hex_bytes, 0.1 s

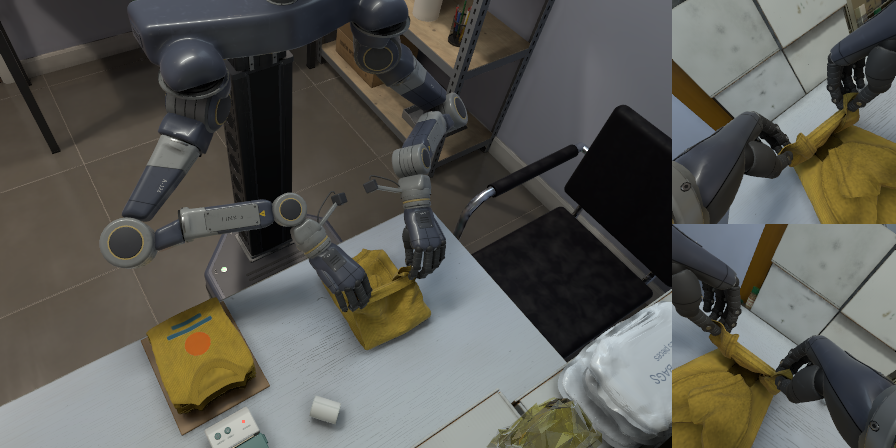R 114 969 530, 34 92 -18, 62 -36 -70, 0, tips 16 43 123, 21 59 126, 4 56 125, -12 52 121, -28 54 109. L 233 969 598, -2 92 -38, -28 36 89, 0, tips 17 -44 122, 22 -59 125, 4 -57 125, -13 -53 121, -28 -55 109. Base. Camera 1070, 6 80 59, 100 -7 0

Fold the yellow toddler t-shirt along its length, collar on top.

80F77B82F7AB7FC806FFF8008008008008008008008008008008008008008008008118968338527F87F5FFF800800800800800800800800800800800800800800800800800800
